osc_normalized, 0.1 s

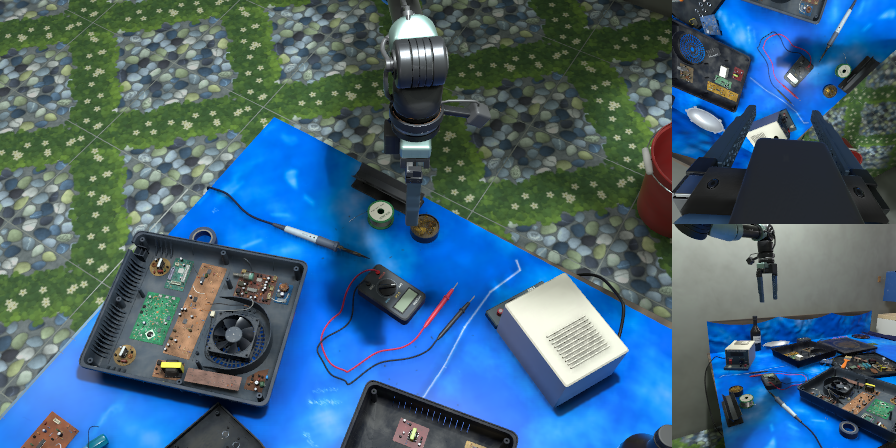R 332 312 1025, 1 9 -100, -25 -97 -9, 80. Camera 529 906 1916, -7 -53 -84, -98 20 -4

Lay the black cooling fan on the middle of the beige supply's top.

[0.082, 0.037, 0.035, 0.052, -0.019, 0.086, -1.00]
